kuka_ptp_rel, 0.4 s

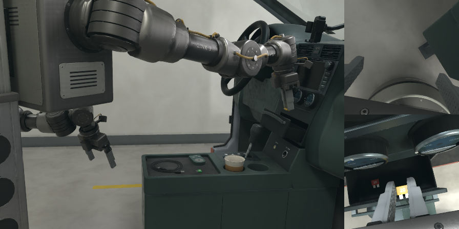R joints 72 13 -3 31 -38 -92 72, 764 -391 223, 17 -18 -97, -71 -71 0, 18. L joints 13 30 -68 125 29 -96 42, 365 151 -2, 37 0 -93, 0 -100 0, 110. Torso joints 566. Camera -391 -746 439, 78 59 -22, 61 -79 2

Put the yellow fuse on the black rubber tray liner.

R: PTP_REL {A1 0.01, A2 -0.05, A3 0.19, A4 0.22, A5 -0.21, A6 -0.30, A7 0.15}
R: GRIP(13.0)
